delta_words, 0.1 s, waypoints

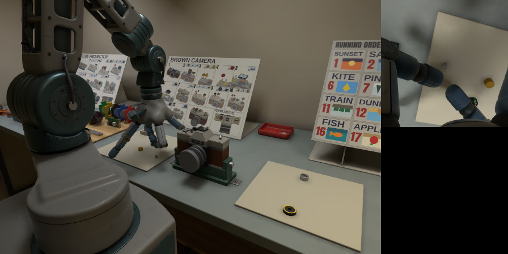R -111 316 662, 0 100 0, -43 0 90, 11, tips 0 -15 128, 124 0 138, 0 15 127, -124 0 138. Base. Camera 350, -1 35 94, 100 3 0

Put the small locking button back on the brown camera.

R down 2 cw 1 open 1t500500500i501500500m500500500r500500500
